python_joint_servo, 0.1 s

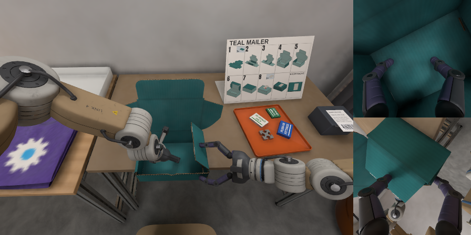R joints 64 54 -120 120 15 -9 -80, 333 -97 92, 38 81 -46, -80 3 -60, 91, tips 0 -54 146, 0 54 147. L joints 88 -1 -125 95 -47 -29 -112, 400 35 18, 38 -17 -91, -41 -91 0, 82, tips 0 49 146, 0 -50 146. Torso joints 534. Base. Head -1 49. Camera 94 -5 600, 65 -1 -76, -2 -100 0
right.servo_j([1.121, 0.940, -2.095, 2.086, 0.254, -0.162, -1.394])
right.gripper.move(0.091)
right.move_thumb(0.000, -0.054, 0.146)
right.move_index(0.000, 0.054, 0.147)
left.servo_j([1.533, -0.017, -2.176, 1.651, -0.814, -0.504, -1.959])
left.gripper.move(0.082)
left.move_thumb(0.000, 0.049, 0.146)
left.move_index(0.000, -0.050, 0.146)
torso.move(0.534)
base.move(0.000, 0.000, 0.000)
head.move(-0.022, 0.861)

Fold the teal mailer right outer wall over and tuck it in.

right.servo_j([1.345, 0.782, -2.100, 2.185, -0.097, -0.510, -1.083])
right.gripper.move(0.089)
right.move_thumb(0.000, -0.053, 0.146)
right.move_index(0.000, 0.052, 0.147)
left.servo_j([1.517, -0.019, -2.186, 1.629, -0.799, -0.499, -1.976])
left.move_thumb(0.000, 0.049, 0.147)
left.move_index(0.000, -0.049, 0.147)
torso.move(0.533)
